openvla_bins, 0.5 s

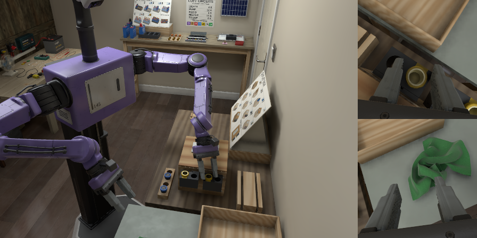R -170 261 893, 57 80 18, -43 48 -76, 50. L 121 224 1124, 14 99 -6, -97 12 -20, 41. Base. Camera 934, 1 -84 -54

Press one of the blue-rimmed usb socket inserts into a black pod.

141 119 171 130 120 126 135 130 93 113 126 122 123 112 128 128 128
